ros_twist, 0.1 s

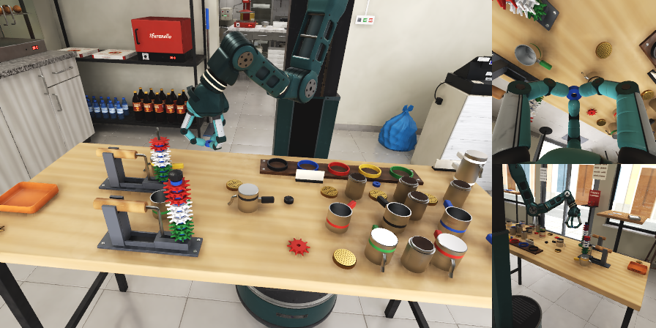R 350 -316 185, 0 0 -100, -12 99 0, 18, tips 0 -18 135, 15 9 136, -15 8 135. Base. Camera 1001 -203 521, -86 -2 -51, -4 100 3

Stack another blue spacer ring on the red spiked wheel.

twist: {linear: {x: -0.064, y: -0.202, z: 0.086}, angular: {x: 0.00, y: 0.00, z: 0.00}}
gripper: {position: 0.003}
thumb: {thumb_x: 0.000, thumb_y: 0.000, thumb_z: 0.000}
index: {index_x: 0.000, index_y: 0.000, index_z: 0.000}
middle: {middle_x: 0.000, middle_y: 0.000, middle_z: 0.000}
cmd_vel: {linear: {x: 0.000, y: 0.000}, angular: {z: 0.00}}
